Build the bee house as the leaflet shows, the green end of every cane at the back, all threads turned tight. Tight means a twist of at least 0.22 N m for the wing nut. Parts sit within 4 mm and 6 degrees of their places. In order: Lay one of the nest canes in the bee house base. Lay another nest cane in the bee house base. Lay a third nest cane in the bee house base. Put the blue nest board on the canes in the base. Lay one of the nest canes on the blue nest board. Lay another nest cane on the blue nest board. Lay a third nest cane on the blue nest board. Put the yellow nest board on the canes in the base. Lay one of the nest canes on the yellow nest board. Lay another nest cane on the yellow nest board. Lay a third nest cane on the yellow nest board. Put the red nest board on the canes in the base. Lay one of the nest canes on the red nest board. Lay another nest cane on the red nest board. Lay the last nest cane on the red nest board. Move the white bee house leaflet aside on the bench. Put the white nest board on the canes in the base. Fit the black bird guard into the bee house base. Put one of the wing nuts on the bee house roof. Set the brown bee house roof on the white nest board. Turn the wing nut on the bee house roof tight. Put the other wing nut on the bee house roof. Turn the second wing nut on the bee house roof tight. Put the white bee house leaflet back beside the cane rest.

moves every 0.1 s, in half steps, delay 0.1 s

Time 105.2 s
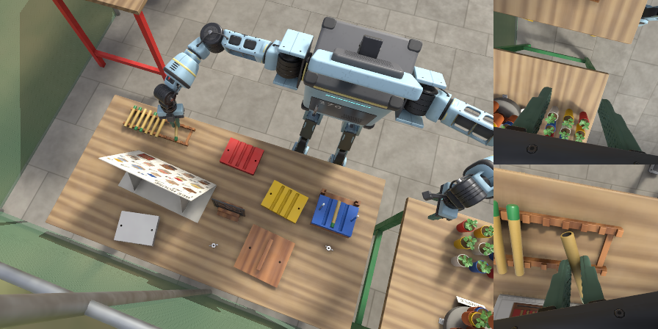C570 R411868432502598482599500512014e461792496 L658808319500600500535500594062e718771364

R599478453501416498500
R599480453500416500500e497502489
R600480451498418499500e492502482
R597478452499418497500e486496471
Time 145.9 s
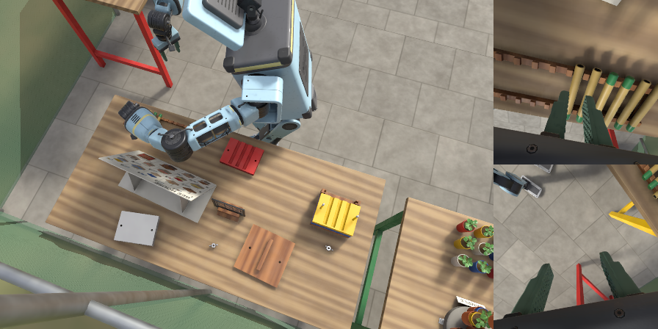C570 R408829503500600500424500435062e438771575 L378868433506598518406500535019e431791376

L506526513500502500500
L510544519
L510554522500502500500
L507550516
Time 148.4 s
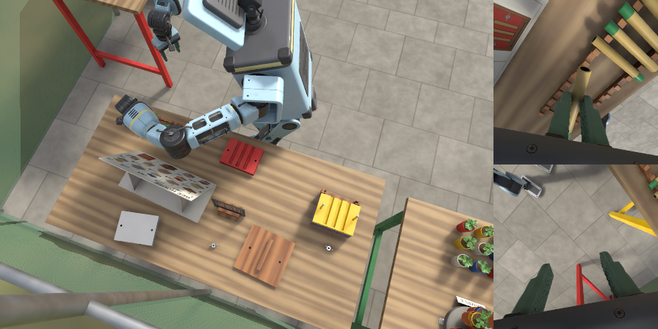C570 R408829503500600500424500435062e438771575 L385860427521598500502499600014e430788378

L512462470497584498500
L511460469497584498500
L507464472498580496500e506472490
L503470474498570496500
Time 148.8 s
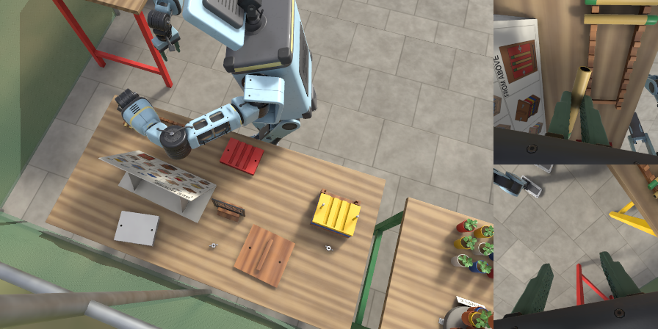C570 R408829503500600500424500435062e438771575 L387850420518597484567500575014e432782375

L502478480497552498500
L500484488498534499500
L501494494498516499500
hold
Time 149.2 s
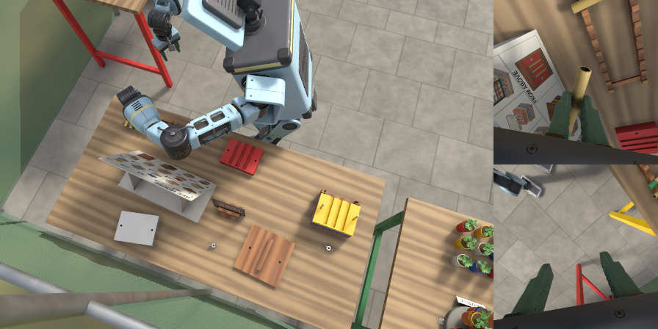C570 R408829503500600500424500435062e438771575 L388847417514597478585500553014e433780374

hold
hold
B499500504
B498500511
B497501519
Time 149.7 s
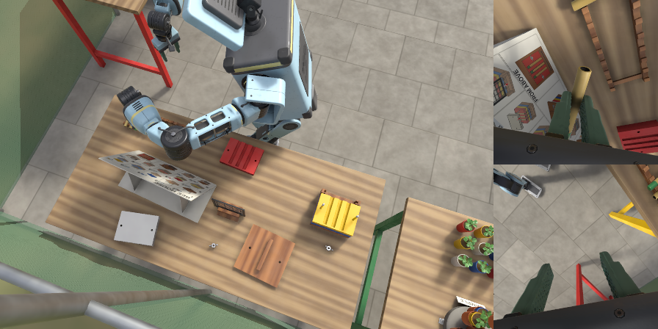C570 R408829502500600500425500434062e437771575 L388847415514596478584500554014e433779373

B495501527
B493501534
B492502541
B492502548
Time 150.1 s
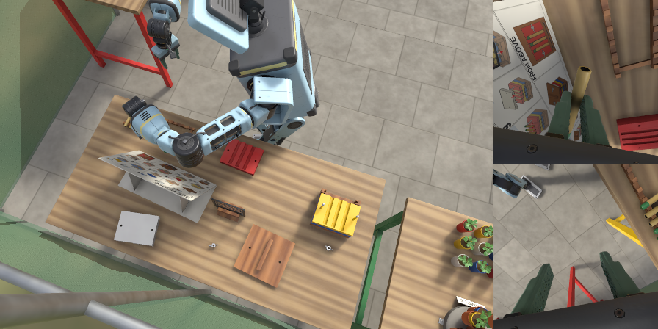C570 R409829490500600500432500427062e430771564 L399847401516596479578500563014e449779364

B490502554
B489502559
B488502564
B487502570
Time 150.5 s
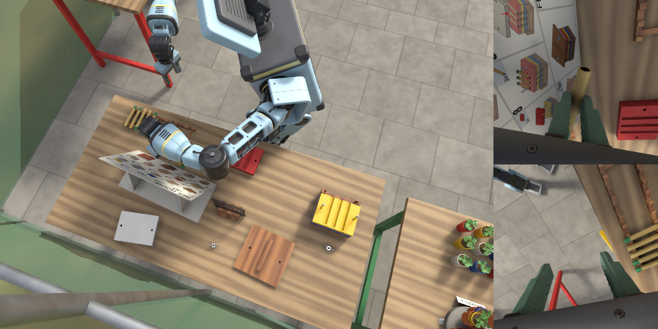C570 R414829469500600500446500416062e421771546 L420847380520596483565500576014e475779352

L500500500 B487502574
B486502576
B485502578
B485502580
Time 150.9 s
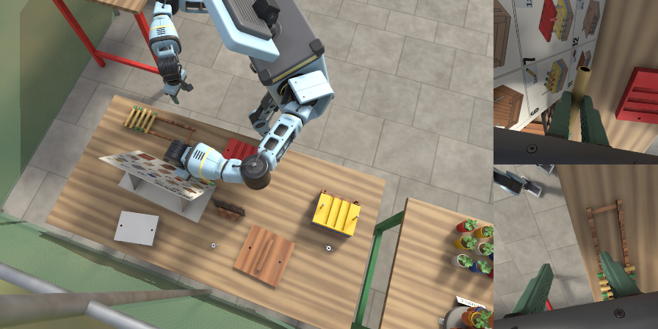C570 R423829447501600500465500406062e415771527 L447847361523597487549500587014e502779346

B485502582
B485503582
B485503581
B486502580
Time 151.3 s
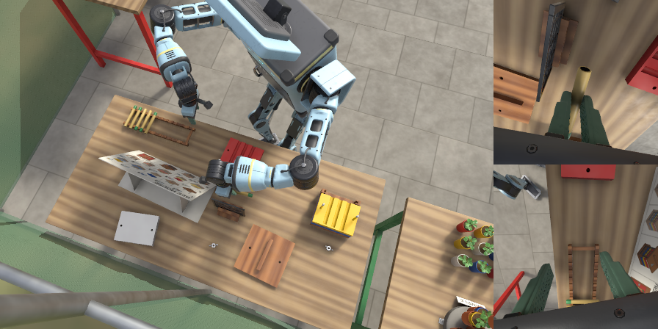C570 R441829423500600500489500401062e413771499 L486847346525597493525500597014e543779345

B486502578
B486502575
B487502571
B488502567
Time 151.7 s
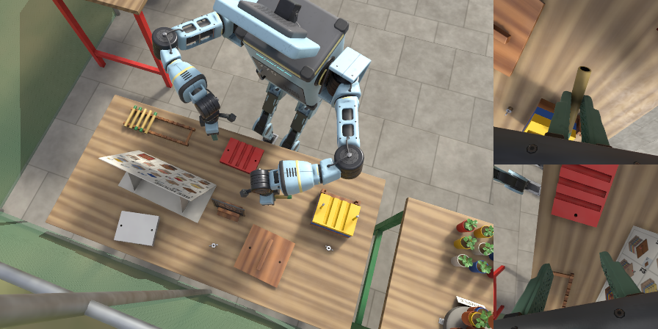C570 R466829404500600500516500401062e420771466 L529847341526597500499500600014e589779357

B488502562
B489502557
B491502551
B492502545
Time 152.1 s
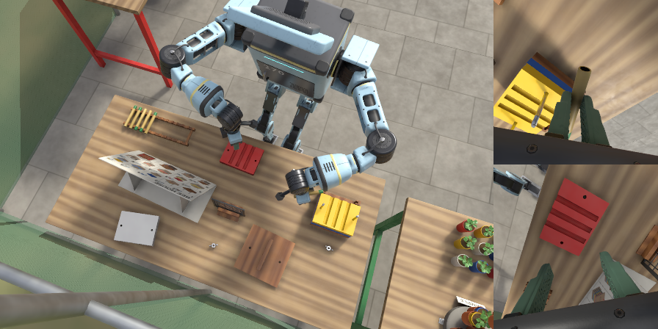C570 R483829396500600500531500405062e426771452 L555847344526597504483500599014e609779367

B493501538
B494501531
B496501523
B497501515
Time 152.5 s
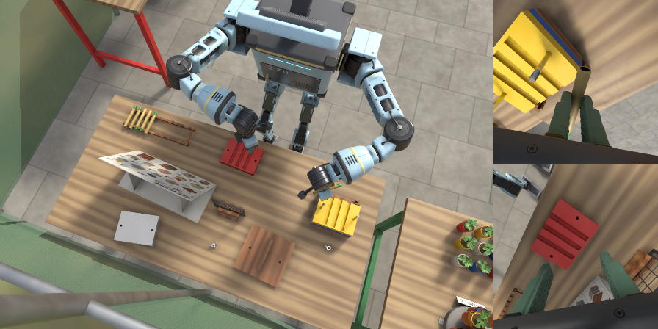C570 R496829391500600500542500409062e435771439 L574847348525597507471500596014e627779380

B499500507
hold
hold
hold
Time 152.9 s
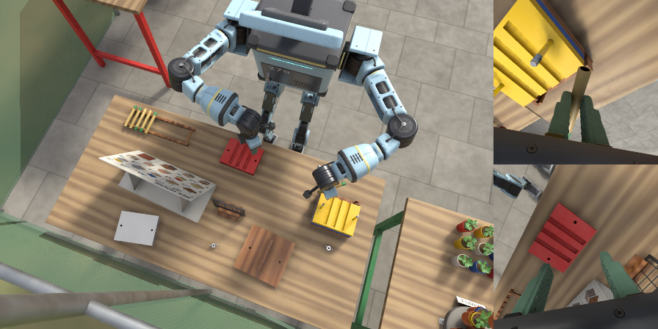C570 R497829391500600500543500410062e435771437 L576847349525596508470500595014e629779381

hold
L502500501500502500500
L503496499500510500500
L505490496501524498500
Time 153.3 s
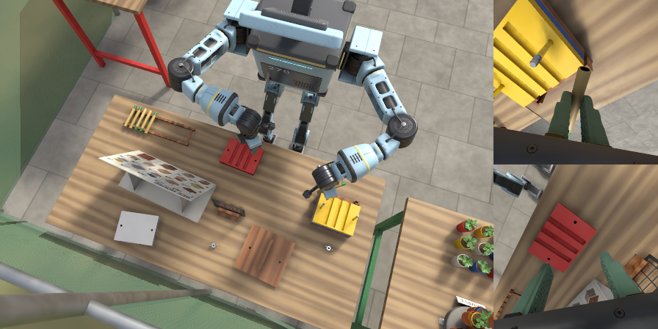C570 R497829391500600500543500410062e435771437 L576847349525596507473500596014e629779381

L510482490500542496500
L517478487499558495500
L520476481499572495500
L520476477500578493500
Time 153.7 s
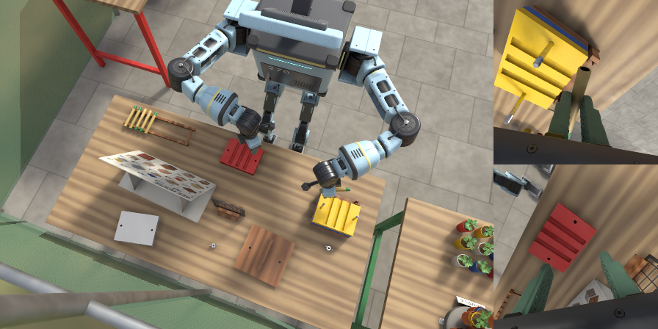C570 R497829391500600500543500410062e435771437 L579843346529596497508500600014e630778382

L519478474499580495500e531484513
L518482473498582496500e538486517
L518486473500582500500e544492520
L517488475501580503500
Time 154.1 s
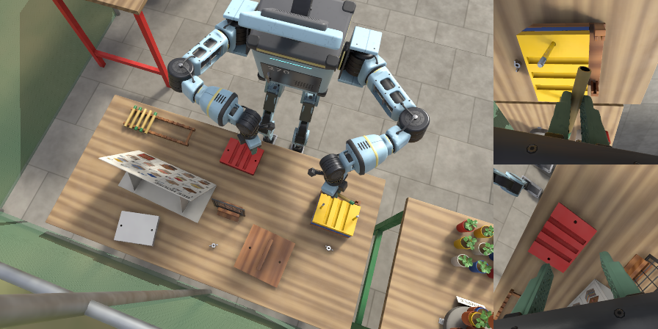C570 R497829391500600500543500410062e435771438 L583838340523595478570500571014e639774386

L516496477505580503500
L515496478507582504500
L515498478508582502500
L515504481509582501500
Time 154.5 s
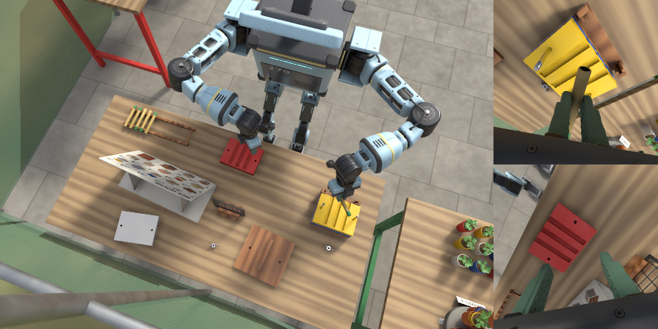C570 R497829391500600500543500410062e435771438 L587837335505597475599500517014e649776391

L515512481510582499500
L514522483508576498500e510508506
L509548489505548499500
L503568495503518499500
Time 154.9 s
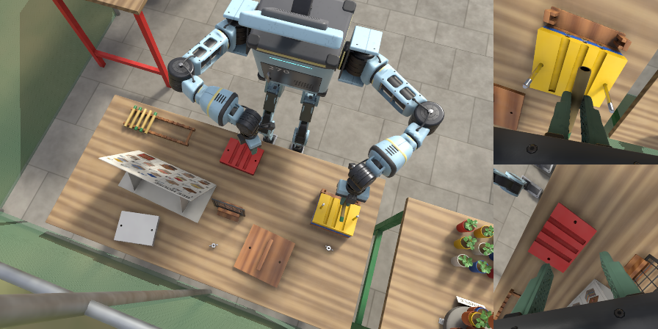C570 R497829391500600500543500410062e435771438 L590841332494598481595500469014e651778392

L498562499500504500500
L497540498
L498518499
hold
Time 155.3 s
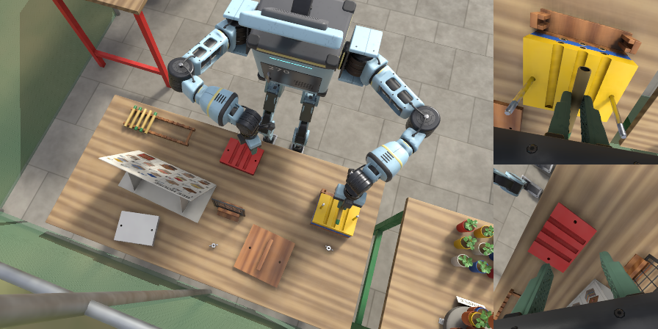C570 R497829391500600500543500410062e435771438 L589853331493598482594500465014e650783391

hold
hold
L499512502500502500500
L499526502
L499542502500502500500
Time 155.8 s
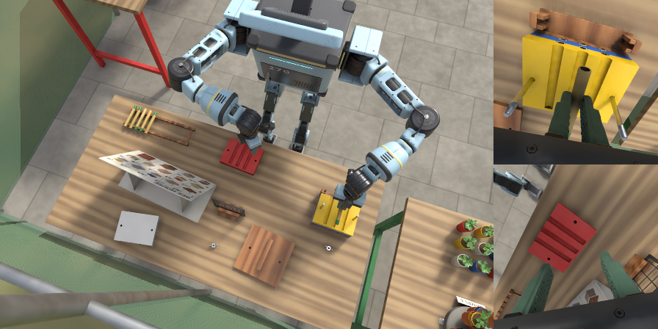C570 R497829391500600500543500410062e435771438 L589855331493598482593500464014e650784391

L499548502500502500500
L499542502
L499530502
L499516502
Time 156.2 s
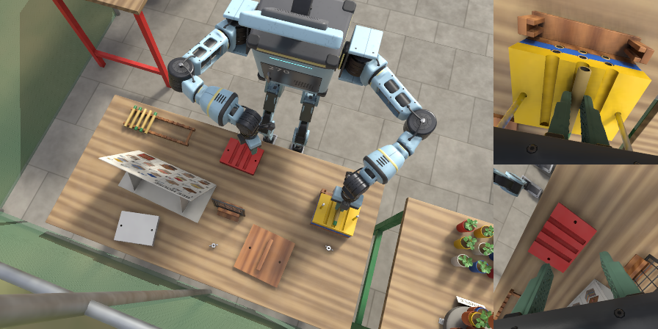C570 R497829391500600500543500410062e435771438 L589863332493598482593500463014e649787390

hold
hold
hold
R500500500500500500460 L500500500500500500510
R500500500500500500460 L500500500500500500506
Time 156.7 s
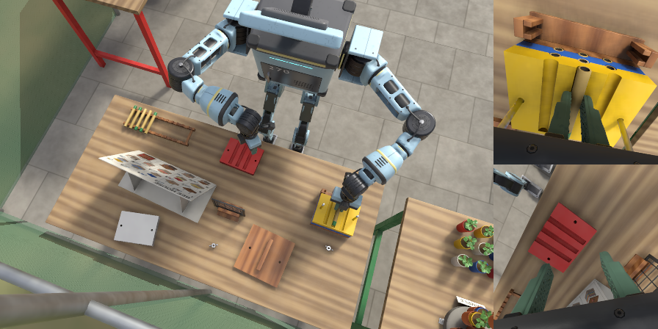C570 R497829391500600500543500410062e435771438 L589865332493598482593500463014e649788390

R500500500500500500461
hold
hold
hold
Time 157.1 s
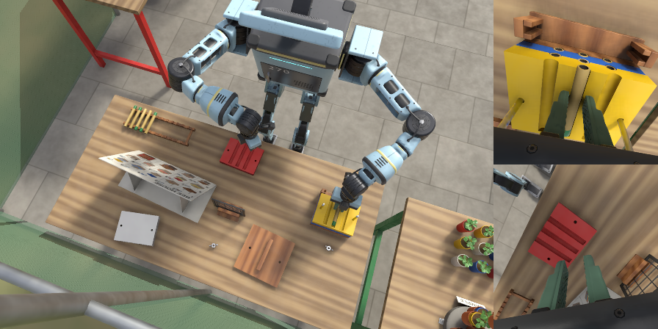C570 R497829391500600500543500410019e435771438 L589865332493598482593500463020e649788390

L500492500
L500480500
L500462500
L500446500e505474503
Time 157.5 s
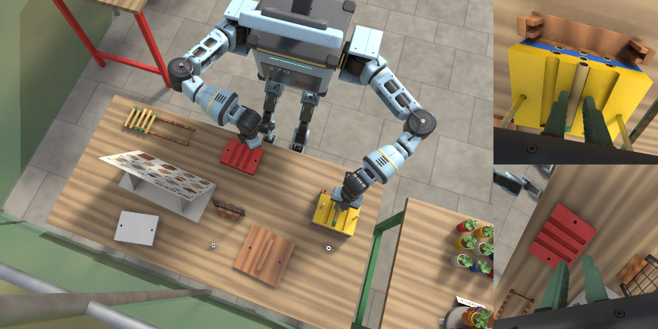C570 R497829391500600500543500410019e435771438 L589862332493598482593500463020e649787390

L500434500e508468507
L502426501
R484504504499508502500 L502426504500496500500
R455516514499524502500 L508440509503486499500
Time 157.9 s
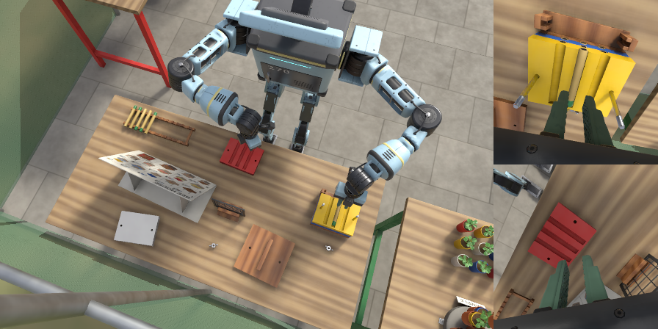C570 R496830391500600500541500409019e434771438 L589845332493598482593500464020e651780392

R429522524498538503500 L512456516504474498500
R411526530499546506500 L512476519505468499500
R405528533500550504500 L514492520504466500500
R402530534500552504500 L517498519504464500500
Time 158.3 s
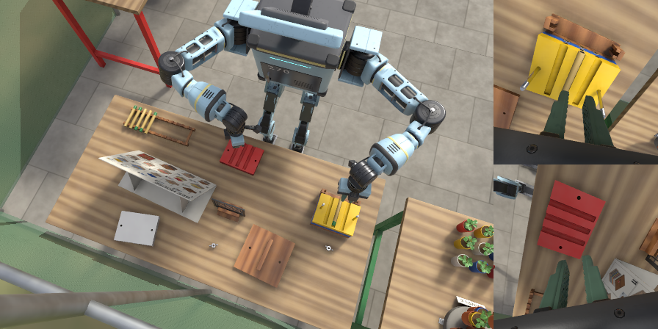C570 R480834396497600499514500401019e426772446 L591839335497599484599500483020e653778393

R402530534500552507500e453506561 L517498519504464500500
R402530534502552508500 L516496521505466499500e508492507
R403528532501552505500 L516498521504466500500e509492508
R403528532501550505500 L516496521504466500500
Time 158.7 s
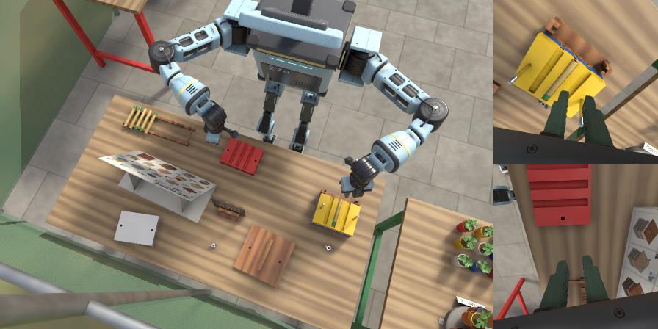C570 R456841404493600502469500405019e413776463 L596838340502599486599500513020e656777395

R404530535503550506500 L516498521506466501500
R403528532503550506500 L514494520503466502500
R403530532504550505500 L516496521504464500500
R405530533504550505500 L514494520505464503500
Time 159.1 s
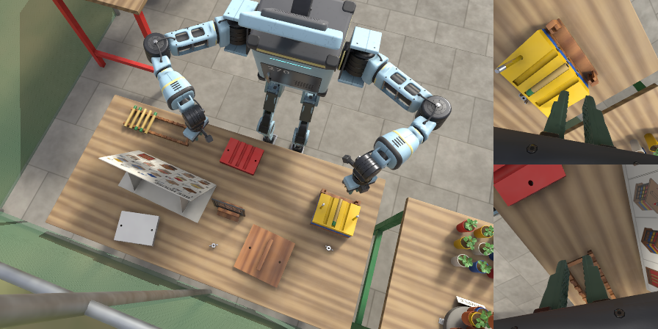C570 R437847411491599507439500421019e408779473 L599837344504599490593500536020e658777397

R404528535504552505500e487512543 L514494520505466503500
R404528535504552505500e490508538 L516496521503466502500
R407528534502550504500e490512541 L516496521503466502500
R407530537503550502500e493514533 L513496521505466503500
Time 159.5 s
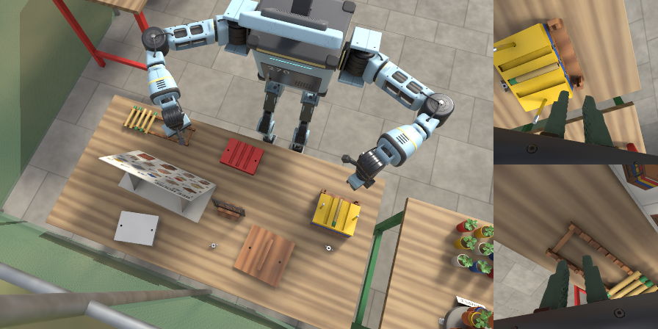C570 R415854418492599514413500451019e404782483 L602836349504600494580500560020e660777399

R407530537502552501500e495510529 L514494520505464503500
R407530537502552501500 L514494520503464502500
R407528537502552501500 L515494522502464504500
R409530538502552501500 L515496522502464504500
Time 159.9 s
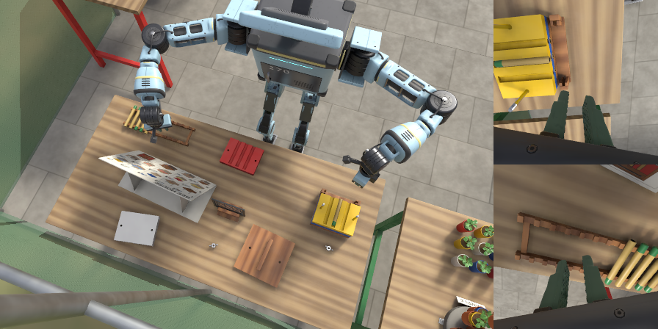C570 R395861426499598518401501489019e403785490 L605834353503600498561500579020e664777402

R413528535501550503500 L512494519502466504500
R419526532501546503500 L512496516502468504500
R435520525500538500500 L511496513502474504500
R458514517500526500500 L507498511501482503500
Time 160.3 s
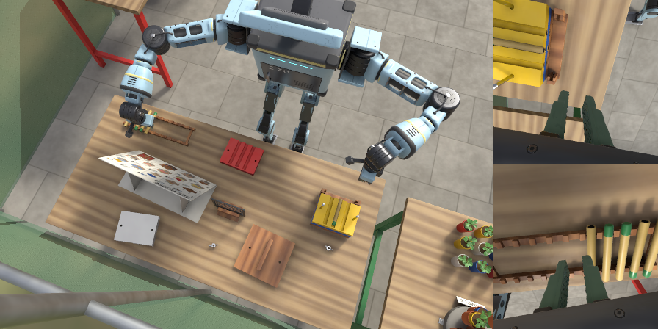C570 R376867434505598518403500526019e403788491 L608833358501600499538500592020e667779406

R476508509500514500500 L503498506502490501500
L502500501
L501500498500500500500
R500500500501500503500
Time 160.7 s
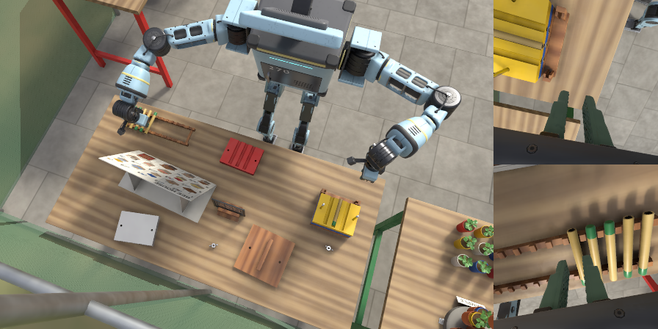C570 R371868436507598518406501535019e403790490 L609833359500600500532500595020e669779408

hold
R500500500500500500500
R501506503
R502516508
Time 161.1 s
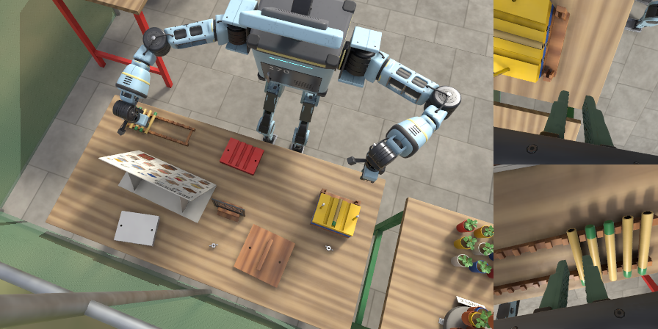C570 R371868436507598518406500535019e403790490 L609833359500600500532500595020e669779408

R504530516
R508546523500502500500
R507550520
R504540509
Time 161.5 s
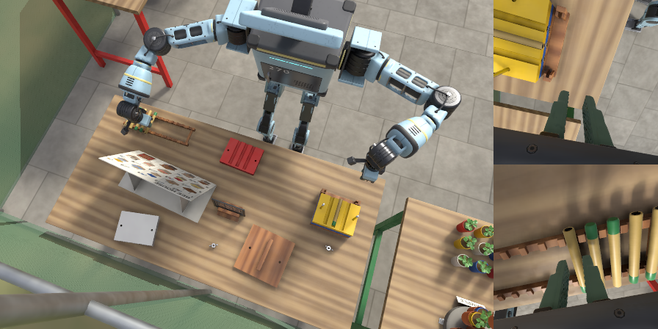C570 R373877440507598518407500536019e403793493 L609833359500600500532500595020e669779408

R502524501
R500510500
hold
R500500500
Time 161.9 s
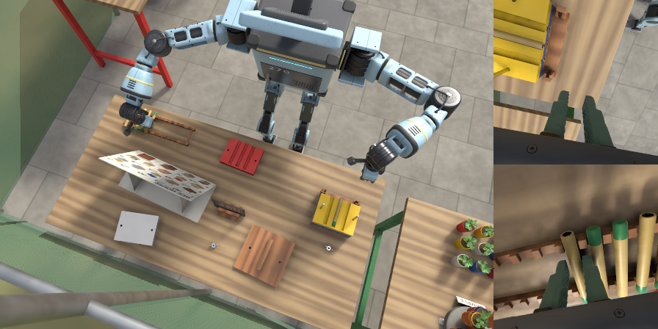C570 R373881440507598518407500536019e403794492 L609833359500600500532500595020e669779408

hold
R500500500500500500481
hold
hold
hold
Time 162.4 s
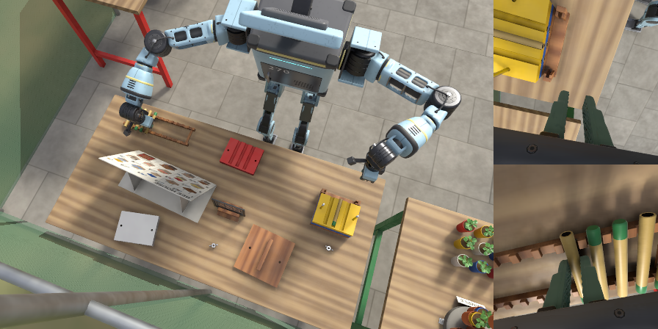C570 R373881440507598518407500536014e403794492 L609833359500600500532500595020e669779408

R500492500
R500478500
R511464493500494500500
R528452479500484500500e497474505
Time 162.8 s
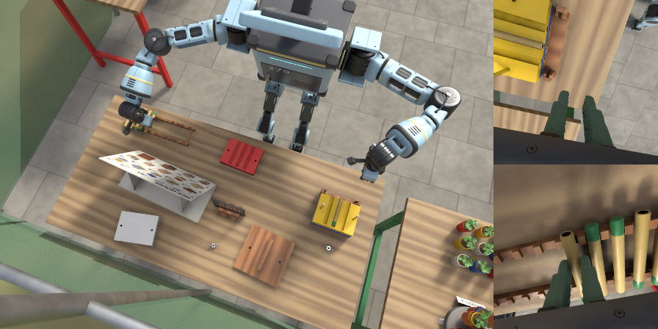C570 R373877440507598518406500535014e403793493 L609833359500600500532500595020e669779408

R547450467503470499500
R567456455503460499500
R577462445503454499500
R580466445503450499500
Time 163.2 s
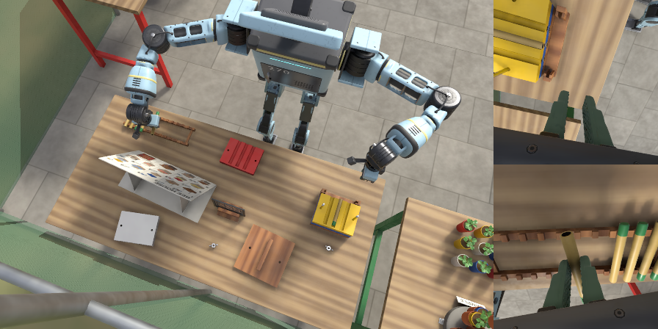C570 R385867432502598520401500511014e403788492 L609833359500600500532500595020e669780408

R580470445503450499500
R580470445501452498500
R581468443501450498500e512482451
R580468445500450500500e515478446
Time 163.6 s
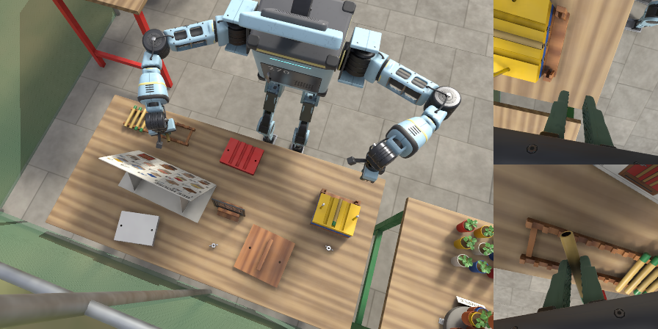C570 R403860420494598520404500473014e404786484 L609833359500600500532500595020e669780408

R580468445498452499500
R580468445499452497500
R577466445498452496500
R572470451497456498500
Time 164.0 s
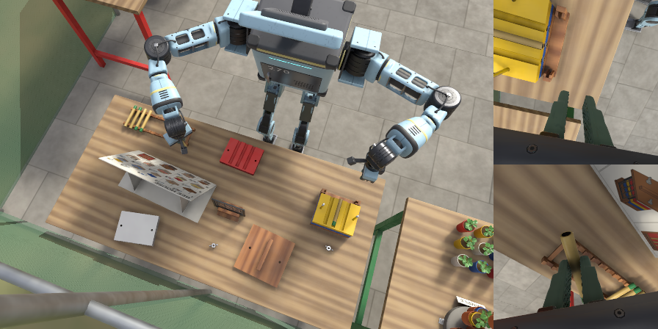C570 R421853407488598516421500439014e408782473 L609833359500600500532500595020e669779408

R559476462498466499500
R541482473499476497500
R522490485499486497500
R507498495
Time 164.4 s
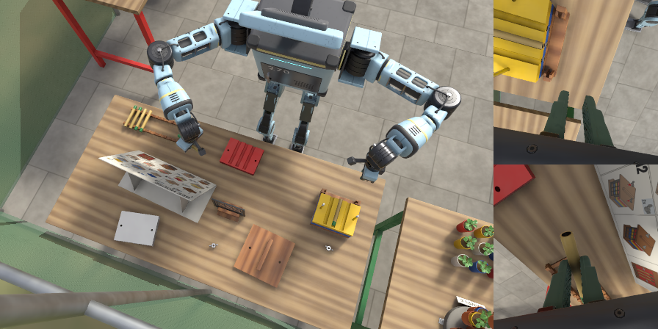C570 R432848400486598512437500422014e412780464 L609833359500600500532500595020e669779408

R501500498
hold
hold
B501501503
B503503512
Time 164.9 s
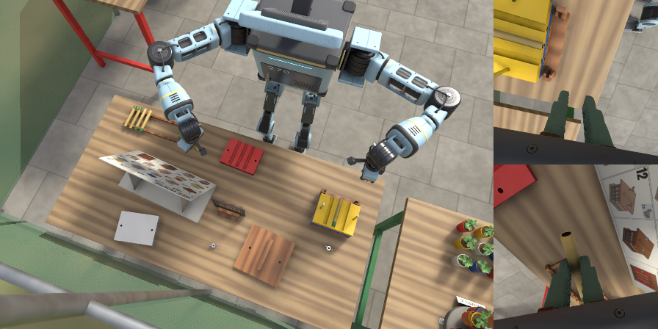C570 R433848399486598511438500421014e412779463 L609833359500600500532500595020e669779408

B505506525
B508509539
B511512550
B513515560
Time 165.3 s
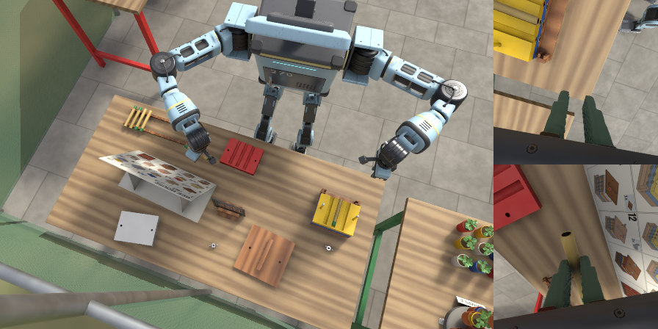C570 R444848386485598510446500416014e416780451 L622833361500600500524500597020e676779414

B514517567
B514518571
B514518573
B514518573
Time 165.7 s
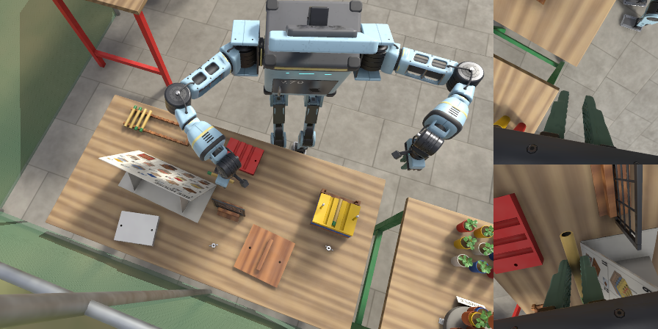C570 R473848358483598507464500407014e432779418 L653833371500600500503500600020e694779433

L499500502 B514518570
B513516564
B512514555
B510511546
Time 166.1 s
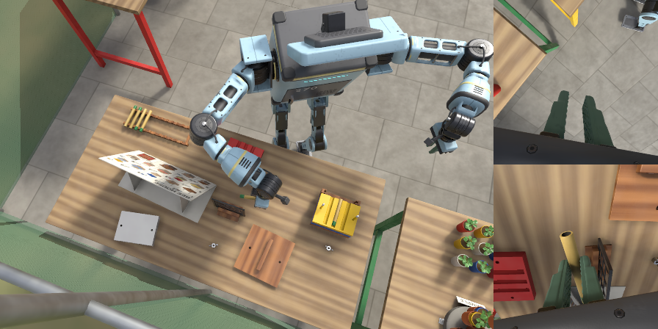C570 R512848336482598503486500401014e461779381 L684833389500600500480500598020e711780462

B507508534
B504505522
hold
hold
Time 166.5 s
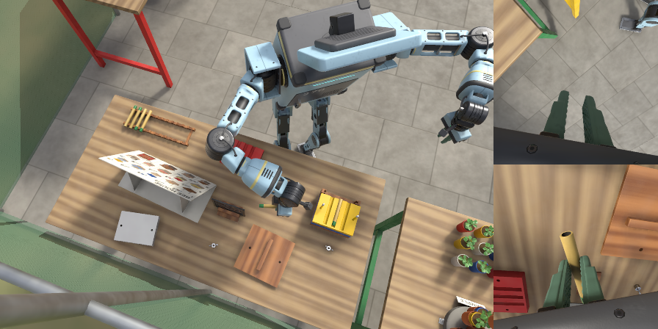C570 R525848331482598501494500400014e471779372 L693833397500600500473500596020e714780471

hold
hold
hold
hold
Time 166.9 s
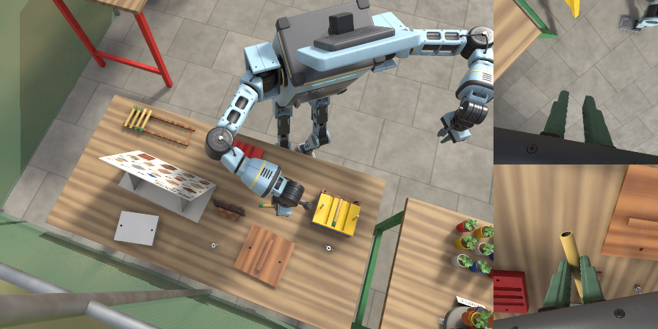C570 R524848331482598501493500400014e470779372 L692833397500600500473500596020e714779471

hold
hold
R513494501500494500500
R532488500500484500500
R557478501499472497500
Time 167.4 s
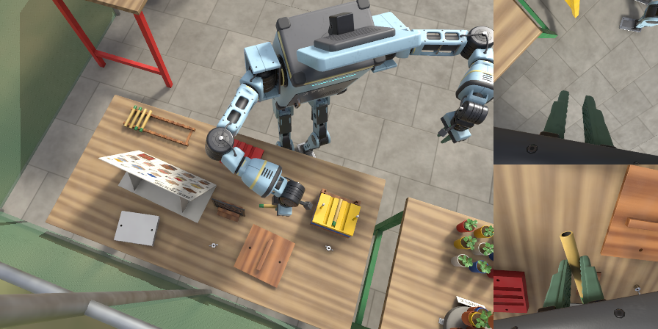C570 R525847331482598501495500400014e471779372 L692833397500600500473500596020e714779471

R578470501500464496500
R591464502501456498500
R600462502501452498500
R603468501501450498500
